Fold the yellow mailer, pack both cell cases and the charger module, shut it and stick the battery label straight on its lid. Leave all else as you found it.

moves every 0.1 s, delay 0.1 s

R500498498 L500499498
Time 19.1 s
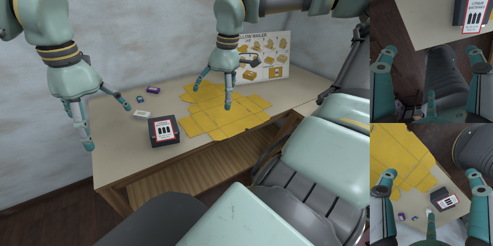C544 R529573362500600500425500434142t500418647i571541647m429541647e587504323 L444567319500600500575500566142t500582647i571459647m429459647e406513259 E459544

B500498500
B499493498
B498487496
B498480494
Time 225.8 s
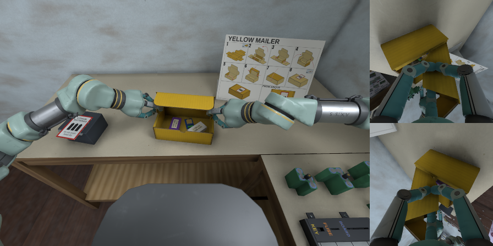C548 R527601347453565559442528423013t500486646i512505644m485509646e622554293 L474601355563565543466472590006t500516643i505506642m492495646e381580291 E500548

Rt500478500i525517501m482510500 L502500499
Ri511507500m493504500
Rt500499500m499501500
Ri505504501
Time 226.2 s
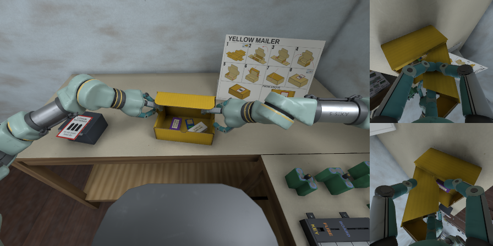C548 R527601347452565559443528423065t500459647i533519646m464521647e622554293 L474601355563565543467472590006t500516643i505507641m492496646e381580292 E500548

Ri506504501
hold
R500499499i507505501 L500499499500500500500
Lt500494497i486498493
Ri508505502
hold
Ri507505502 Lt500495497i487497494
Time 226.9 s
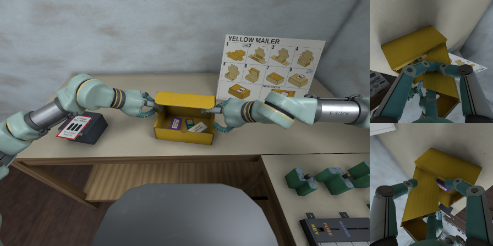C548 R527601347452565559443528423065t500459647i534520646m464521647e622554293 L474600355562565543466472590006t500516643i505507641m492496646e381580291 E500548

Lt500501500i493493499m511506494
R501502499i507505501 L503502499t500507502i501488503m503502498
L504503499499501500500
R501502496 L504504499
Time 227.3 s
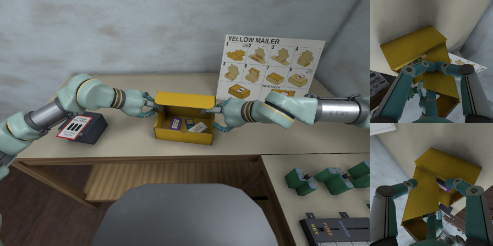C548 R527601347452565559443528423065t500459647i535520647m464521647e622553293 L474601355563565543466472590009t500520644i506506641m492495646e381580292 E500548

R501501491i508506501 Lt500496499i494494500m511506494
R501498480 Lt500489495i487500494m518510488
R503495470499500500500 Lt500488495i485502493m520511486
R517489464496497494500
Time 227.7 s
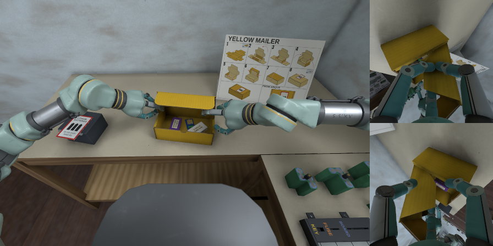C548 R527601344452565559443528423067t500459647i536521647m464521647e622554292 L475601355563565542467473590006t500516643i506504641m490496647e381580292 E500548

R531482464493493487500i504503500e518465475 Lt500497499i489498496m517507490
R536467473489489480500i497498500 Lt500504502i497493502m509502496
R530453484486487476500i494496499 Lt500507503i500491504m506500498
R517438496484487474500
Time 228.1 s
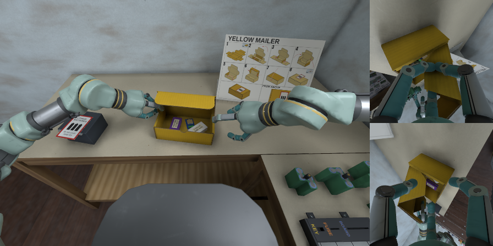C548 R536594333459576550453529417070t500459647i540524647m464521647e627545285 L475601355563565542467473590007t500517643i506504642m490496647e381580292 E500548

R503429504482487474500 Lt500499500i495495500m511504494
R483432511482488475500 Lt500491496i489499495m518509489
R463443516483489477500i499499500 Lt500488495i486501492m521511486
R445463519485491480500 Li486501492
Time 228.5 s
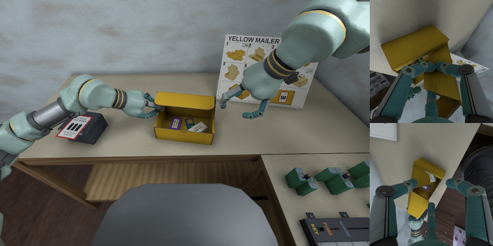C548 R539576334475592531471523407067t500459647i536521647m464521647e617522289 L475601355563565542467473590008t500518644i505504642m489495647e381580292 E500548

R433480522487493483500 Lt500498499i491498497m515507491
R429494522489495486500 Lt500506502i499493503m507501497
R430503521491496488500 Li500492503m506501497
R439514516494497492500 Lt500505502m506501497
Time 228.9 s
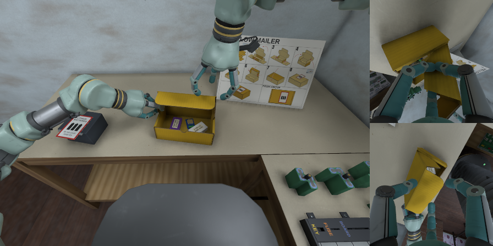C548 R517567342496599511484511402066t500459647i535521647m464521647e587507303 L475601355563565542467473590008t500518644i505504642m489496647e382580292 E500548

R450525511 Lt500498500i495495500m512505494
R468532506499499499500 Lt500491497i489500495m519509489
R484534502500500500500 Lt500488495i486502493m522511486
R495525500 Lt500490496i485502493
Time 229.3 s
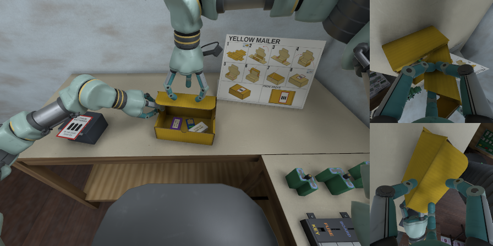C548 R501576346501600507487507401066t500459647i535521647m464521647e565510311 L475601355563565542467473590007t500516644i505504642m490496647e382580292 E500548

Lt500497499i490498497m516507491
Lt500504502i498493502m507502497
Lt500505502i499492503m506501498
Lm507502497
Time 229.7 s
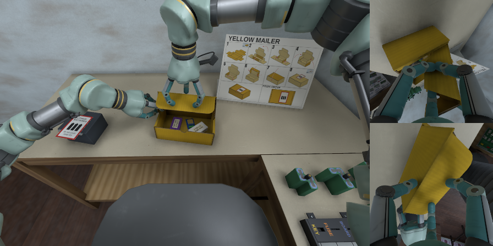C548 R500581346501600507487507401066t500459647i536520647m465521647e563513313 L475601355563565542467473590008t500517645i505505642m490496647e382580292 E500548

R501500499 Lt500498498i494495499m512505493
Lt500491496i488499494m519510488
Lt500488494i485501491m522511485
Lt500491496i485501492m521511486
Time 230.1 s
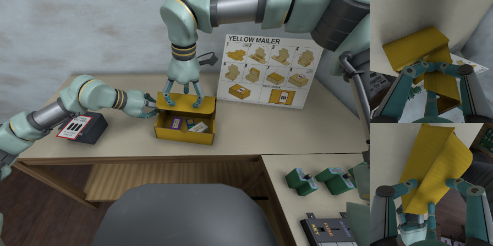C548 R500581346501600507487507401066t500459647i536521647m465521647e563513313 L475602355563565542467473590006t500516644i505505642m490496647e382580292 E500548

Ri499500500 Lt500499500i493496499m513505493
Lt500505502i499492503m506502497
Lt500505502
L502499499
R501499499 Lt500499500i497494501m509504496
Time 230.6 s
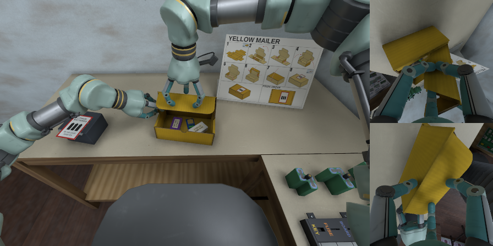C548 R500581346501600507487507401066t500459647i536521647m465521647e563513314 L475601355563565542467473590008t500518645i505504643m490495648e382580292 E500548

Lt500493497i490498496m516508490
Lt500488494i485501491m522512485
Lt500489495i484502492
Lt500494497i487500494m519509488
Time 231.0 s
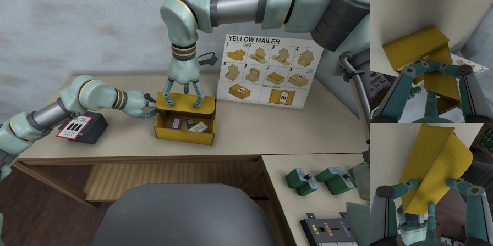C548 R500581346501600507487507401066t500459647i536521647m465521647e563513313 L475602355563565542467473590006t500515643i505505642m490496647e382580292 E500548

Lt500501501i495494501m510504495
Ri499499500 Lt500505502i499492502m507502497
hold
Ri498499500
Lt500496498i493495499m512506493
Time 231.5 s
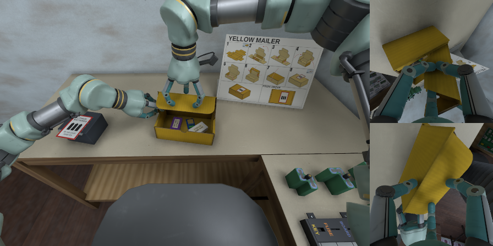C548 R500581346501600507487507401066t500459647i536521647m465521647e563513313 L475601355563565542467473590009t500519645i506505643m490495648e382580292 E500548

Lt500490496i487499494m519510488
Lt500488495i484501492m522512485
Lt500492497i486500494m519510488
Lt500501500i494495500m511505494
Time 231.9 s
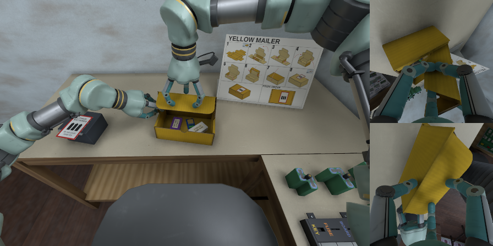C548 R500581346501600507487507401066t500459647i535520647m465521647e563513313 L475602355563565542467473590006t500515644i505505642m491496647e382580292 E500548

Lt500505502i498492503m506502497
Lt500504501i499492502
hold
Ri499500500 Lt500495497i492496497m514507491
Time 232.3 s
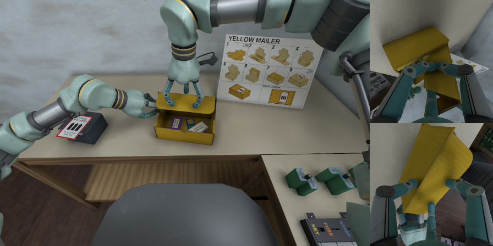C548 R500581346501600507487507401066t500459647i535520647m465521647e563513314 L475601355563565542467473590008t500519645i505505643m490496648e382580292 E500548

Lt500489495i485500493m521511486
Lt500488495i484501492m522512485
Lt500492497i485500493m521511486
Lt500499500i493495499m513506493
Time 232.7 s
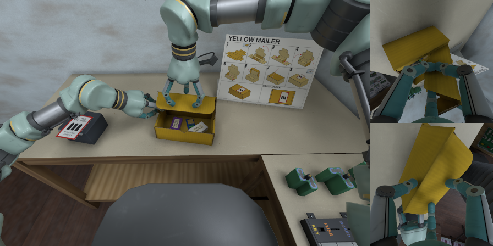C548 R500581346501600507487507401066t500459647i535521647m465521647e563513313 L475602355563565542467473590006t500515643i505505642m491496647e382580292 E500548

Lt500505502i499492503m506502497
Ri500499500
Li499492502
Lt500497498i494495499m511506493
Lt500491496i488499495m518510489
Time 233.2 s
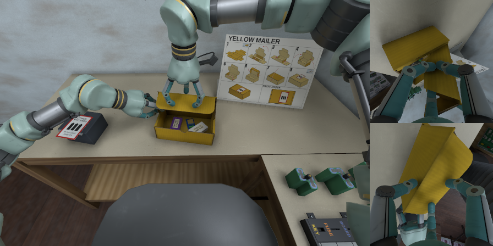C548 R500581346501600507487507401066t500459647i535521647m465521647e563513313 L475601355563565542467473590009t500519645i505505643m490495648e382580292 E500548

Lt500488494i484501491m522512485
Lt500491496i485500492m521511486
Lt500499500i493495499m513506493
Lt500504502i499492503m506502497
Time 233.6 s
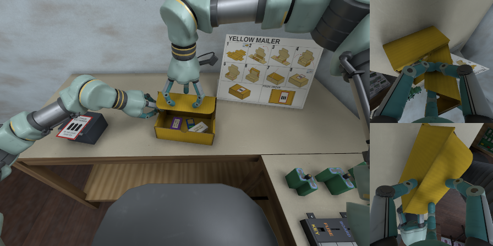C548 R500581346501600507487507401066t500459647i535520647m465521647e563513313 L475602355563566542467473590006t500516644i505505642m491496647e382580292 E500548

Lt500504502
Lt500503501i499492502
Lt500498498i494495499m511506493
Ri501500501 Lt500491495i488499494m518510488
Lt500488495i484501492m522512485
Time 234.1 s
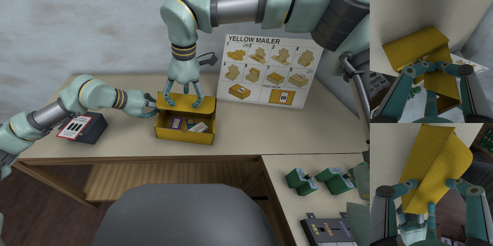C548 R500581346501600507487507401066t500459647i535520647m465521647e563513313 L475601355563565542467473590009t500519645i505505643m490495648e382580292 E500548

Lt500491496i485500492m521511486
Lt500499500i493495499m512506493
Ri501500500 Lt500505502i499492503m506502497
Li499491503
